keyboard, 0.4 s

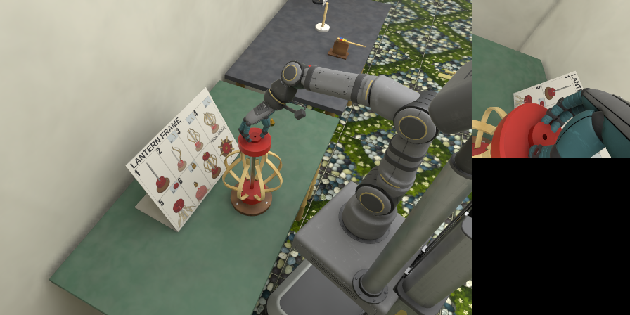R 54 739 699, -1 100 1, -97 -1 -24, 27, tips 14 19 104, 21 58 105, 5 58 105. Base. Camera 1066, 0 77 64, 100 0 0

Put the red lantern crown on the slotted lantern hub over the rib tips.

> a1 f19 s1 x15
